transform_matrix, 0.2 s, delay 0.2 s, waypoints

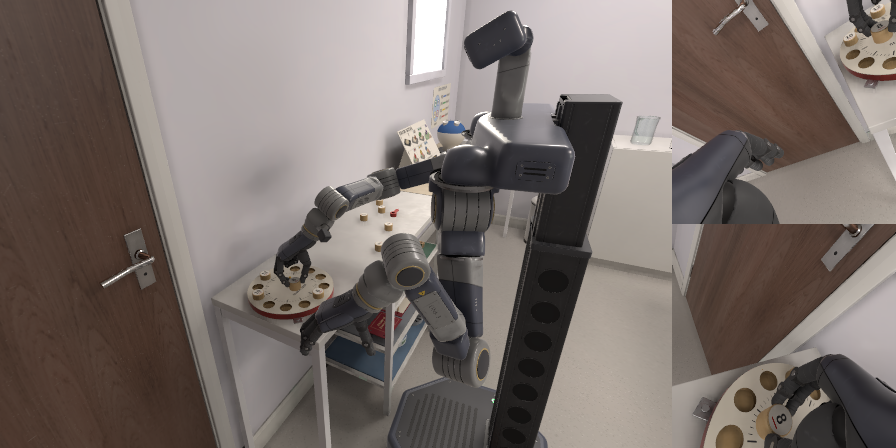R 487 209 886, -1 -1 -100, 86 51 -1, 23, tips 15 29 124, 25 67 125, 7 66 125, -10 42 56, -22 42 51. L 252 427 930, 0 0 -100, -98 -20 0, 96, tips 15 12 123, 21 -106 124, 4 -106 125, -13 -107 122, -28 -104 102. Base. Camera 15 900 1430, 40 -81 -42, -90 -43 -4
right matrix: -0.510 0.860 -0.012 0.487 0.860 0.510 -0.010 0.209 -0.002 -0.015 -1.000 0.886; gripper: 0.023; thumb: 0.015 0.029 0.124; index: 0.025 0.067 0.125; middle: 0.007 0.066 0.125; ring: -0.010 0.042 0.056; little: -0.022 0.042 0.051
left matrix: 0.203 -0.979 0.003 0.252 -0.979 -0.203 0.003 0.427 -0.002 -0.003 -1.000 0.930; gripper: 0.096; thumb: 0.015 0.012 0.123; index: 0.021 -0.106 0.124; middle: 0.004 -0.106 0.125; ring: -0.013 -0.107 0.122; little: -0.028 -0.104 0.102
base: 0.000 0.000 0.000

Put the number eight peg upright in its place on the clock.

right matrix: -0.575 0.818 -0.004 0.497 0.818 0.575 -0.006 0.248 -0.003 -0.007 -1.000 0.853; gripper: 0.009; thumb: 0.020 0.061 0.111; index: 0.022 0.049 0.119; middle: 0.006 0.050 0.118; ring: -0.010 0.043 0.055; little: -0.021 0.041 0.052
left matrix: 0.203 -0.979 0.003 0.251 -0.979 -0.203 0.004 0.426 -0.003 -0.004 -1.000 0.930
base: 0.001 0.001 0.000
